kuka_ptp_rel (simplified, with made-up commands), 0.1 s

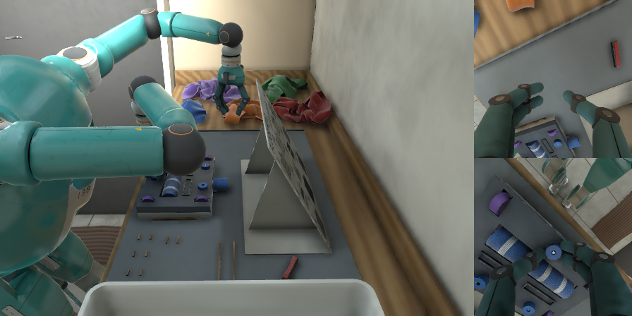R joints 110 19 -72 115 86 -94 -18, 286 89 61, 0 0 -100, -72 69 0, 23, tips 0 -20 145, 12 20 146, -12 19 146. L joints 108 91 -78 102 -77 87 8, 496 360 134, 0 -1 -100, 89 -45 1, 30, tips 0 24 145, 12 -23 146, -12 -22 146. Torso joints 401. Base. Camera 490 -807 606, 2 87 -49, 100 -2 0

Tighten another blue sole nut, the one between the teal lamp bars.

R: PTP_REL {A1 0.00, A2 -0.12, A3 0.00, A4 0.02, A5 0.02, A6 -0.15, A7 2.00}
R: GRIP(15.1)
R: SET_thumb({thumb_x 0.0, thumb_y 1.1, thumb_z 0.0})
R: SET_middle({middle_x 0.0, middle_y -1.5, middle_z -0.1})
L: GRIP(29.6)
